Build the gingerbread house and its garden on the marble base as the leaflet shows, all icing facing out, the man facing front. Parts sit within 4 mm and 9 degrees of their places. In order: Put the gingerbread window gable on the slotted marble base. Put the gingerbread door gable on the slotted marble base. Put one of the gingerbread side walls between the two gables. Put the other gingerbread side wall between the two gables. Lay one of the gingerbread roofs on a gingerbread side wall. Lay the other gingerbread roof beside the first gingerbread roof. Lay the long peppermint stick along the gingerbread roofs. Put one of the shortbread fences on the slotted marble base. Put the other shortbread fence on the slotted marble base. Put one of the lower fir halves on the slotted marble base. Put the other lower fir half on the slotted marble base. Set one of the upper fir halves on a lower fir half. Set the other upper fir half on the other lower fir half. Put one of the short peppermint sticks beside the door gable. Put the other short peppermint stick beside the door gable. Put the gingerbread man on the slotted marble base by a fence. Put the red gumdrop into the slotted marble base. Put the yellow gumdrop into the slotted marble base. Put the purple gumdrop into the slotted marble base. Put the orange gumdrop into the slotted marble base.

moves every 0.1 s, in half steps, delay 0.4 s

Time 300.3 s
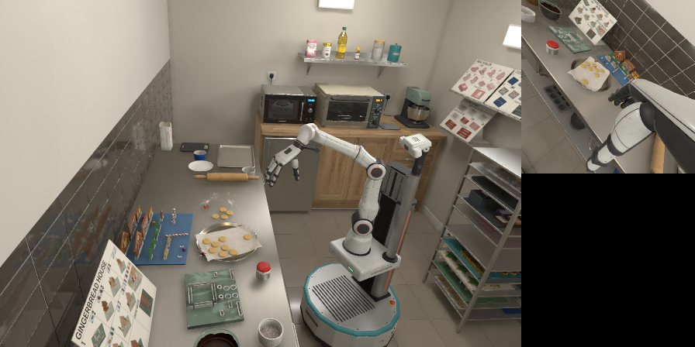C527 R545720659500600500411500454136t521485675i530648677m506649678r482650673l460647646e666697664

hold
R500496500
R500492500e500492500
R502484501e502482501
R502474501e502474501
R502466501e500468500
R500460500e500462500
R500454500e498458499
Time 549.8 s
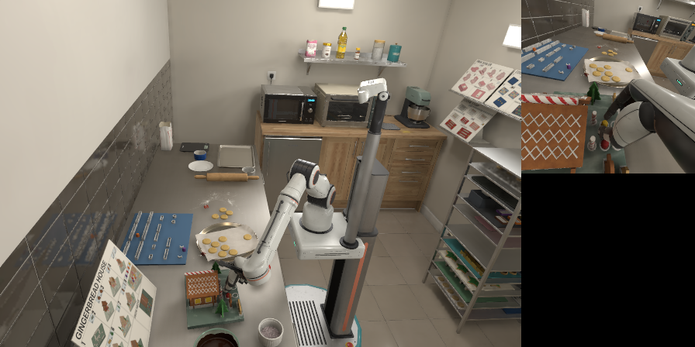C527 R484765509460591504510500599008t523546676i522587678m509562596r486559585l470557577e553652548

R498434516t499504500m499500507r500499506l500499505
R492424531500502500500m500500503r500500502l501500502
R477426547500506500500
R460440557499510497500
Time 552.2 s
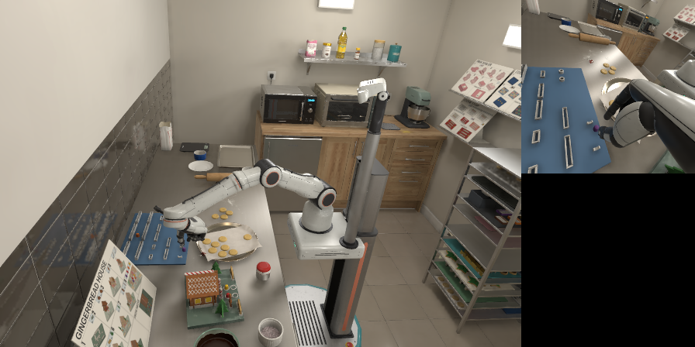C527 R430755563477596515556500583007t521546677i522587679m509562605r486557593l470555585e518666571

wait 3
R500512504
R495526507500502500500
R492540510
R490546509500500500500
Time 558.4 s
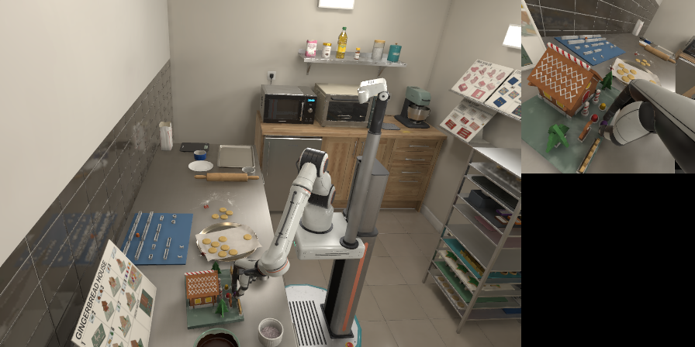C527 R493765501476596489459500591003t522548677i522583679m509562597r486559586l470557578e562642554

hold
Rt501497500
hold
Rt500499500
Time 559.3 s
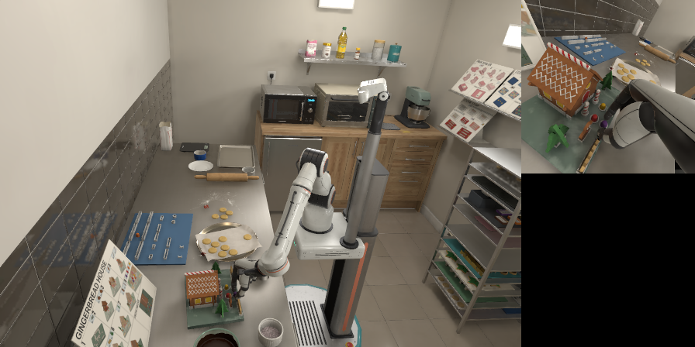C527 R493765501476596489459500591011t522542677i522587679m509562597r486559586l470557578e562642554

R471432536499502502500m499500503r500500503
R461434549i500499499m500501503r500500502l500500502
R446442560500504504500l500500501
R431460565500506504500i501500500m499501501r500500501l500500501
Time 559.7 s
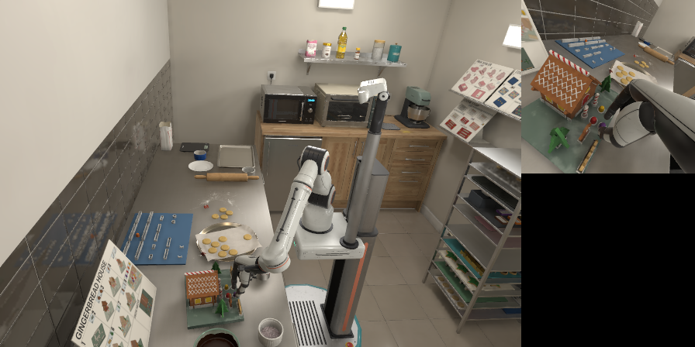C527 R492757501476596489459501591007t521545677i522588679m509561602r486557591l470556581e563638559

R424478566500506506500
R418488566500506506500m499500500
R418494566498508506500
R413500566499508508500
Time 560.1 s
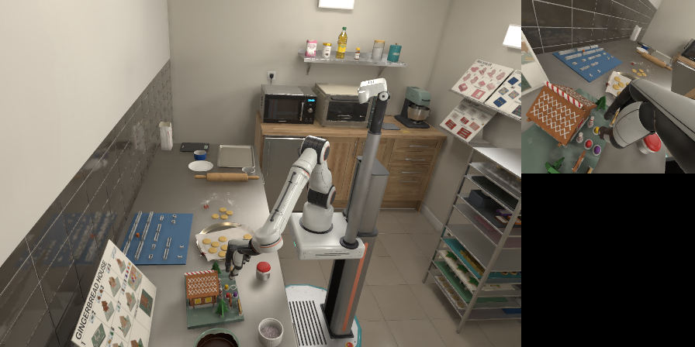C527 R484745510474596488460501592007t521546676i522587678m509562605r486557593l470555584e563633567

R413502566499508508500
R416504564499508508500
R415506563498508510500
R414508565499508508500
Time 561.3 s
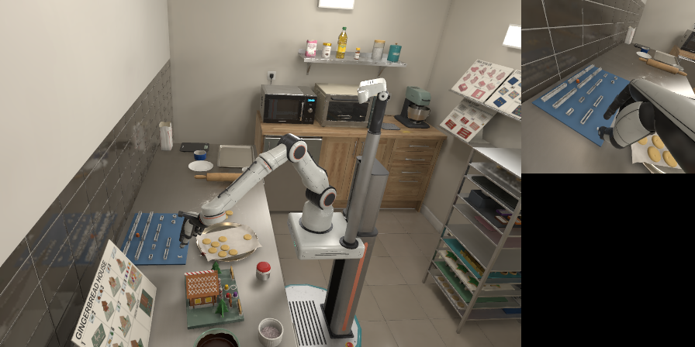C527 R427745552461592490475500597008t521546676i523587678m508562605r486557594l470555584e540639577

R413514560500508511500
R415514561501508509500
R415518563499506508500
R415518563499506508500m499500500
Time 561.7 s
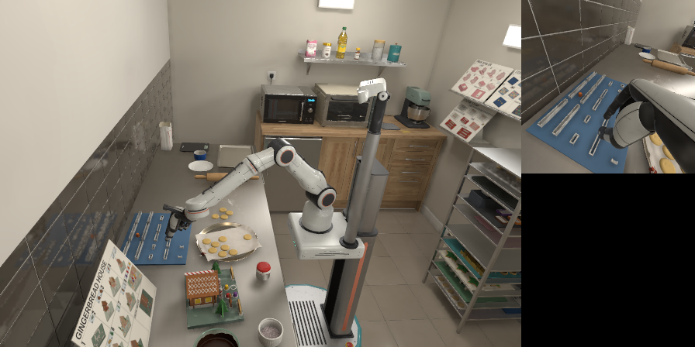C527 R408748565457590491481501598008t521546676i523587678m508562605r486557594l470555584e530646580

R427518553499506508500
R441516541499506508500
R464512525i501500500m499500500
R485504511
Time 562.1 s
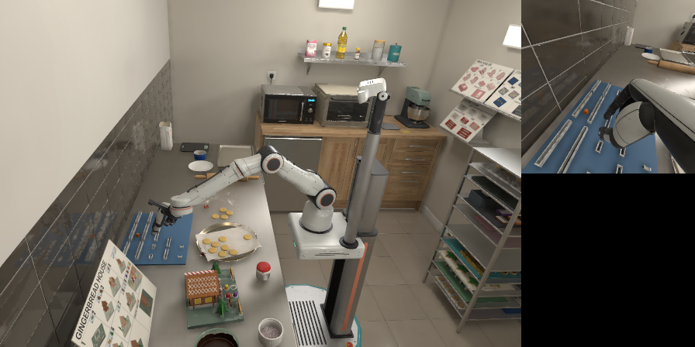C527 R389752578452587493486500599008t521546676i523587678m508562605r486557594l470555584e518657583

hold
R503498499501500503500i501500500
R503500499
hold
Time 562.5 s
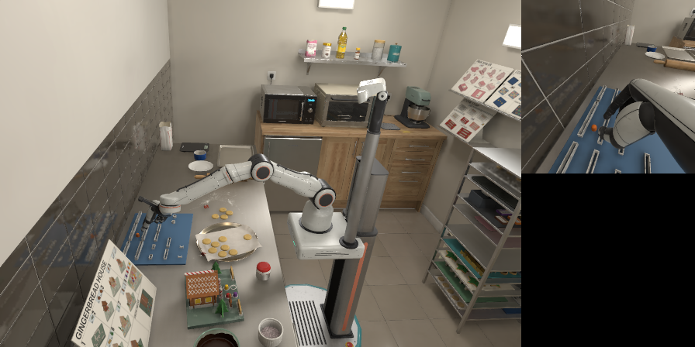C527 R376755588449586494490501599007t521546676i523587678m507562605r486557594l470555584e510668586

R498506499
R490518498
R479534498499502502500
R473544498
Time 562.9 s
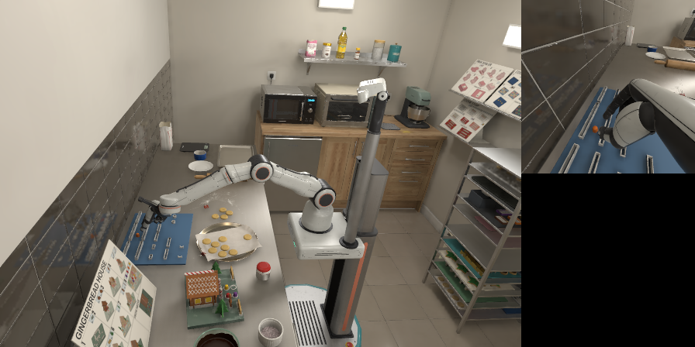C527 R375755588448585495489500599007t521546676i525587678m507562605r486557594l470555584e510668586

R473544498
R479532498
R489516500
R497504501
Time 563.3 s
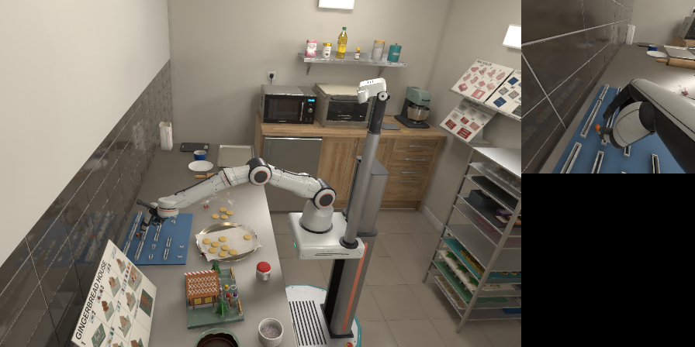C527 R371761587447585495490500600007t521546676i525587678m506562605r486557594l470555584e506677585

Rm499500500
hold
Rt500504501i500495500
Rt500504500
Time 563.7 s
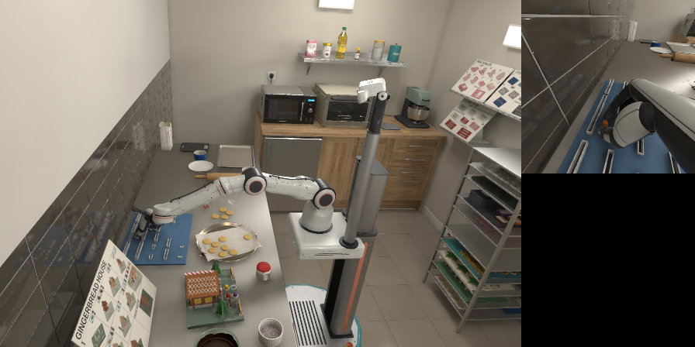C527 R367767587447585495491500600007t521546676i525587678m506562605r486557594l470555584e504684584

Rt500505500i501495500
Rt500507500i501495500
Rt500503499i500498499
Rt500506498i499495498m501500498r500500498l501500499
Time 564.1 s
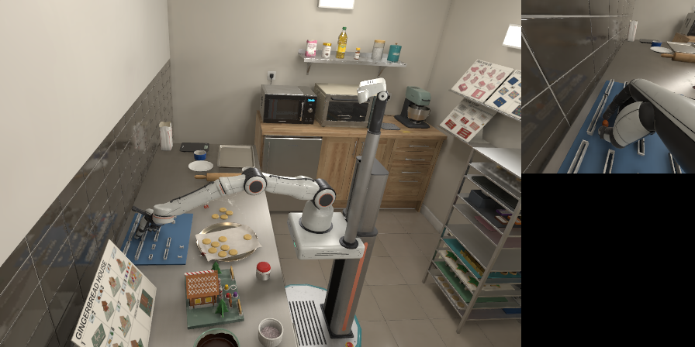C527 R367767587447585495490500600005t521547677i525584679m506562605r486557594l470555584e504684584

Rt501508497i499493497m502499495r500500496l501501496
Rr500500496
R504490501t501509498m501500495r500500496l501501496
R507470499502502501500m501500496r500500496l501501497
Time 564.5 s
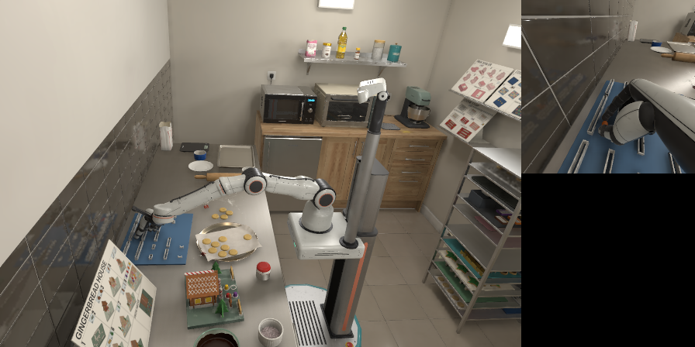C527 R367767586447585494490500600002t521549677i526581679m506562605r486557594l470555584e504684584

R524452484502506501500t500507498i499494498m501500496r500500496l501501497
R547446463500516500500t500506498i499495498m501500496r500501496l500501497
R568454448500520500500i499494498m501500496r500501496l500500497
R581466442501520498500t501508498i500493498m501500496r499501496l500501497
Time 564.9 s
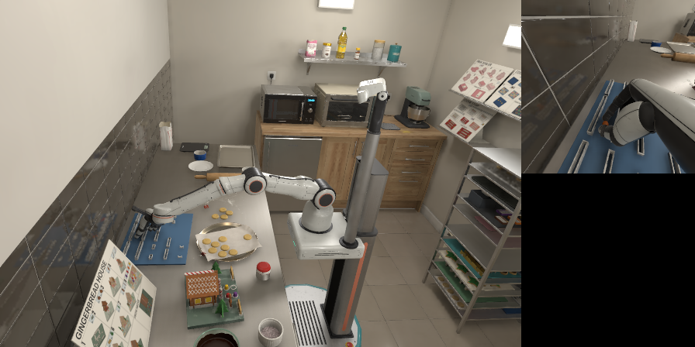C527 R367766587447585495491500600001t521550677i525581678m508562600r486557589l470557580e504684584

R589474445501520498500i501493498m500500496r499501497l500501497
R590476448501518498500m500501496r499501497
R594476447501516498500r500502498l500501498
R596476448501518498500m500501497r500502498
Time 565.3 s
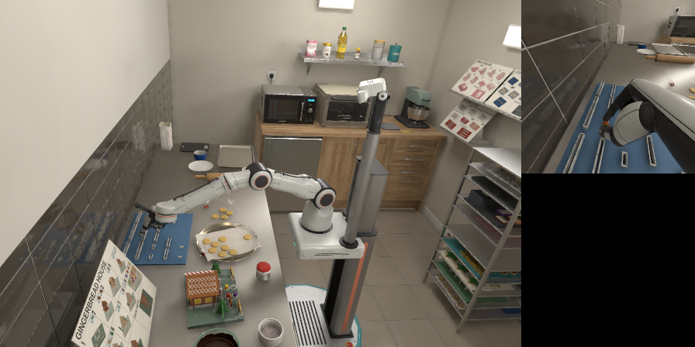C527 R378756578446584501501500600001t521549677i523581678m509562595r486558584l470557576e509675580

R595476450499518497500
R593478451499516497500
R596476448501516498500t500508498r499502499
R594478449501516498500
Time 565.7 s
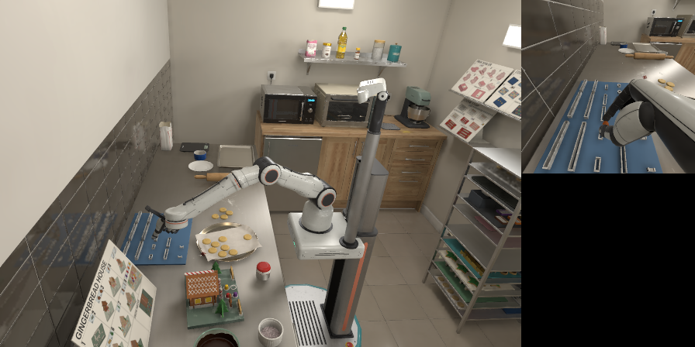C527 R401750565446584509516500599001t521550677i523581678m509563590r486560580l469559573e519662572

R593478451499516497500
R593478451500516496500
R595478452501516498500
R598480449501516498500
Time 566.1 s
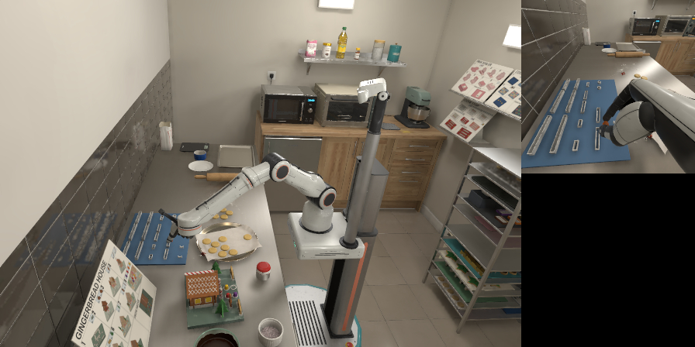C527 R418746555447584514526500597001t520550677i523581678m509564589r486561580l469559572e526657568

R596482448499516497500
R594488449499516497500
R594494449501514498500
R594500447501514498500
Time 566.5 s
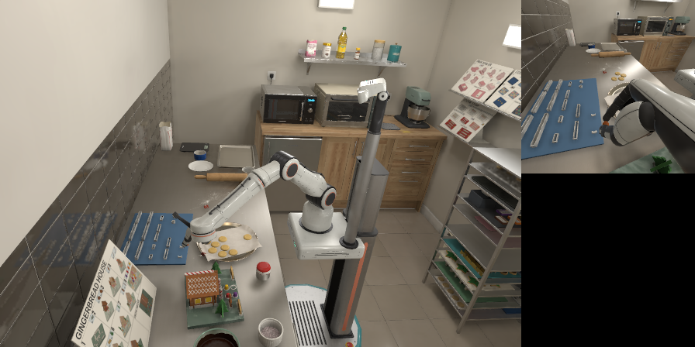C527 R441741543449584520538500593001t520550677i523581678m509564589r485561580l469559572e536651562

R593508445499514497500
R593516445499516497500
R586528446501514498500
R582542445501512498500t499507498i501492498
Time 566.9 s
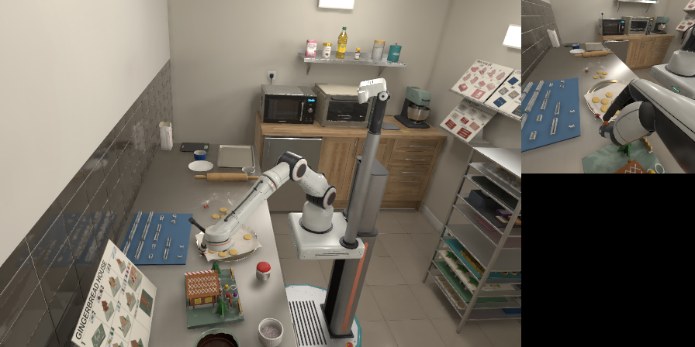C527 R459739533452584525546500589001t520550677i523581678m509564589r485561580l469559572e541650558

R573556447499510497500
R562572452498508499500
R545572462498504499500
R528564473
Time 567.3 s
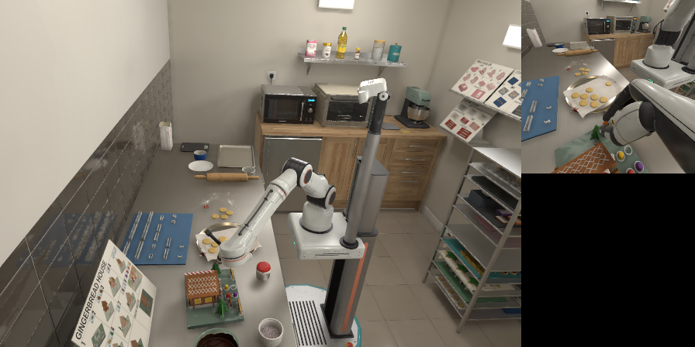C527 R480745519455584531556499583001t520550677i523581678m509564589r485561580l469559572e547654549

R514542486
R507520494
hold
Rt501506498i501493497
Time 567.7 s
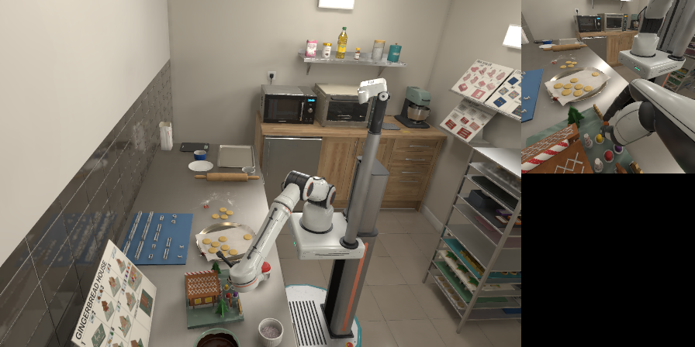C527 R490758511456584533559499581001t518550677i523581678m509564589r485561580l469559572e548662542

R501498503t502504499i501496498m500500502r500499501l501499501
R500500504498500499500i500497499m500499505r500498503l501499503
R500502506m500499506r500498504l501498504
R500506506499502497500r500499504
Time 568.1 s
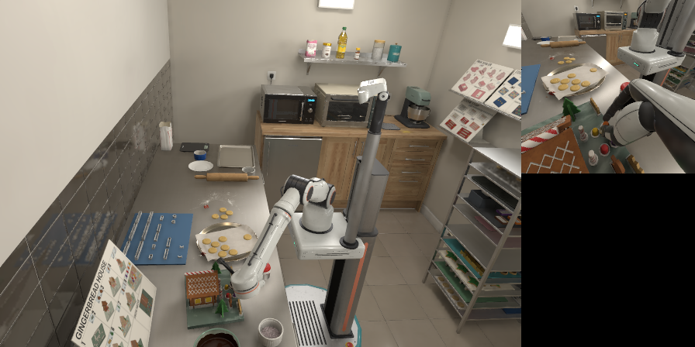C527 R491762509457584532559500581001t518550677i523581678m509564589r485561580l469559572e548665540

R500512504
R501512503
Rm500500502r500500501l501500501
hold
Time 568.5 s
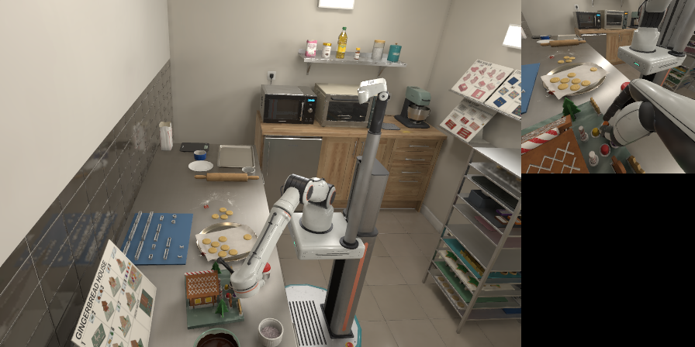C527 R490763510457585531559500581001t519549677i523582678m509563594r485559583l469558576e548665541

Ri501495498m500500501
Rt500505499i501494498m500500499r500500499
Rt500503499i500497499m500500499
Rt499500500i500501500m500499500r500500499l500500499
Rt500499500m500500501r500500501l500500499
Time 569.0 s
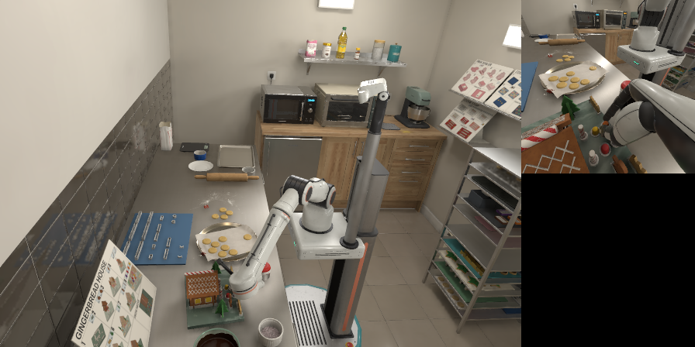C527 R490765510458585531559499580001t520550677i523582678m509563596r486559585l470557577e547666540

Rt500498500i500502500r500500501l500500501
Rt500497500i499502500l500500501
Rt500496500i499503500
Rt499495500i499504500
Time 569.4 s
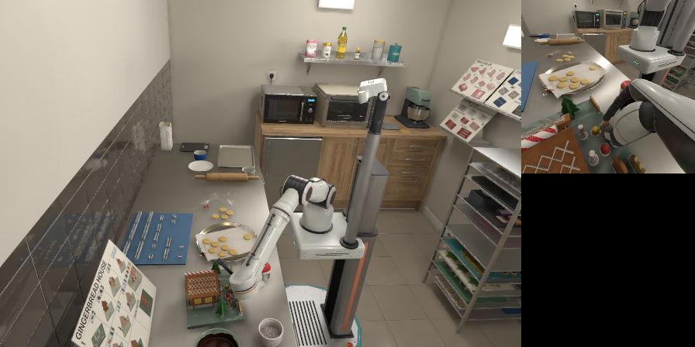C527 R491765510458585531559500580001t520549677i523582678m509563596r486559585l469557577e547666540

Ri500503500
R499500502t499495501i500501500
R498500499t500495501
R501490496
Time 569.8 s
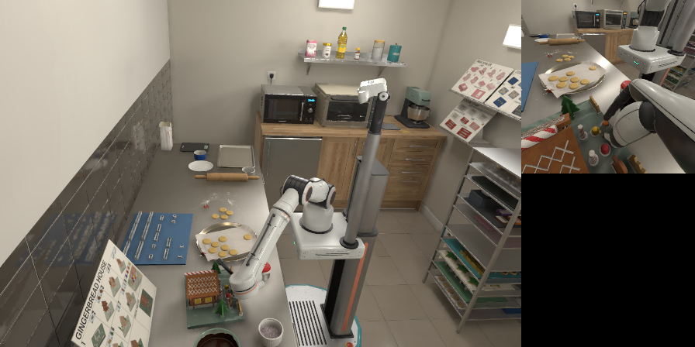C527 R491765510458585531559499580004t521548676i522585678m510563597r486559586l469557578e547666540

R512476492t499495501
R522456489497500497500t500501500i500501500m500499502r500499502l501500502
R525440486491500490500t501503500m499500503r500498504
R523430490486500481500t501504500r500498505l501500502
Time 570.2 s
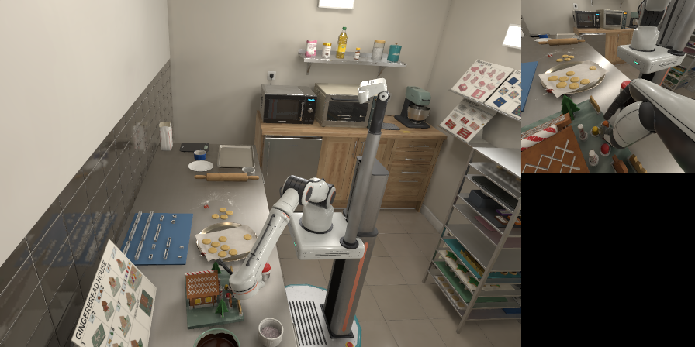C527 R490765510458585531559500580007t520546676i522586678m510563597r486559586l469557578e547666540

R520428497482500475500m499500503r500499504l500500502
R516430515481500473500t501495500i499506500m500500503r500500503l500500502
R510440539480502470500t501489500i499512500m500500503r500500503l500500502
R505442552480502470500t500484500i499516500m500500503l500500502
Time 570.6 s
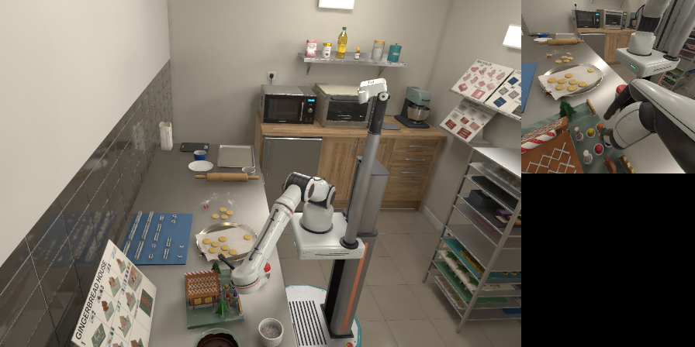C527 R494757507461588529559500581010t520543677i522587678m509562599r486558588l469557579e549662542

R501436556480502470500m500500503
R500436549483500474500t500493500l501499501
R498444538487500480500m500500501l501499501
R500464522493502486500l501499501
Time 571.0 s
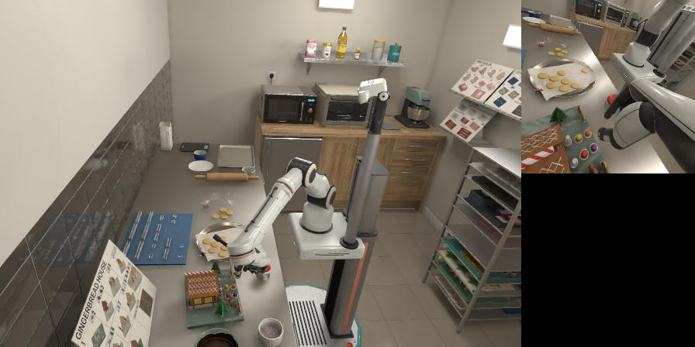C527 R498743509479597514559500581015t521541677i522592678m509562602r486557592l469557582e550649552

R500484511l501499501
hold
hold
hold
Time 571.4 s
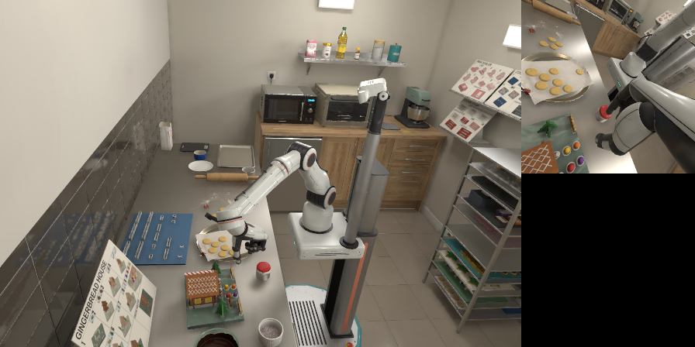C527 R499730518498600500559501581033t521529677i522604678m509562605r486557594l469556583e550640564

hold
hold
R500500504
hold
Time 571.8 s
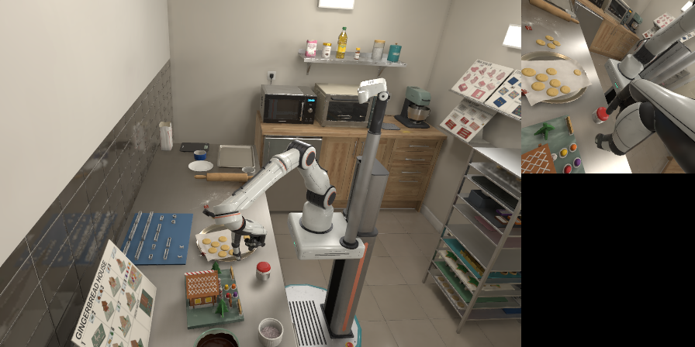C527 R499728519500600499559500580033t521528677i522604678m509562605r486557594l470555584e549639565

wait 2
R483498493500490500500
R463500485500480500500
R451504478500472500500
R447504477500466500500
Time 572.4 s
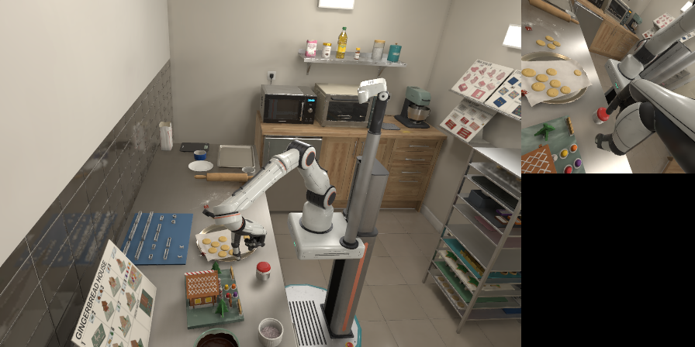C527 R499728519500600500560500580033t521528677i522604678m509562605r486557594l470555584e549640565

R451502476499462502500
R457502478499462502500
R464500481499462502500
R469500486499462502500
